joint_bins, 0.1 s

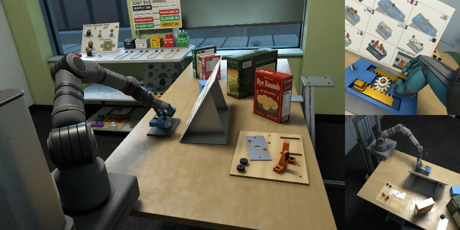R joints -35 53 -41 83 -16 43 125, 607 -52 78, 40 -4 -92, -9 -100 1, 11, tips 14 23 90, 15 56 92, 5 36 62. Torso joints 469. Base. Camera -435 -441 586, 86 30 -41, 29 -95 -9

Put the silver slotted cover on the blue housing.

127 122 127 127 127 133 124 69 128 127 128 128 128 128 128 128 128 128 128 128 128
